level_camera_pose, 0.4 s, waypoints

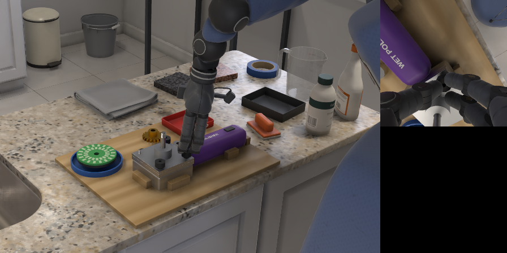R 27 765 1340, -15 99 0, 3 0 -100, 2, tips 0 -13 175, 15 10 173, -15 12 177. Base. Camera 1784, 2 47 88, 100 -4 0
R507691585485599500503500400002t500500500i500500500m500500500 B500500500

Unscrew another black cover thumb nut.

R506693585486599501574511434000t500504498i500501503m500499499
